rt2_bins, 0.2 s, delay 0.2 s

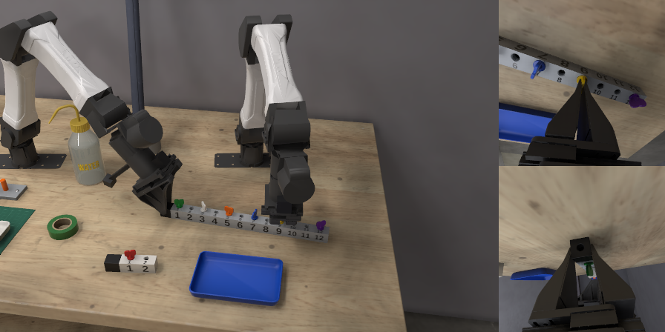R 278 94 20, 15 59 -79, -97 24 0, 25. L 340 354 44, 0 0 -100, 7 100 0, 2. Camera 1117 256 710, -82 3 -57, 3 100 1

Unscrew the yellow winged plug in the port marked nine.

0 128 128 128 128 128 128 206 128 128 128 127 128 212 255
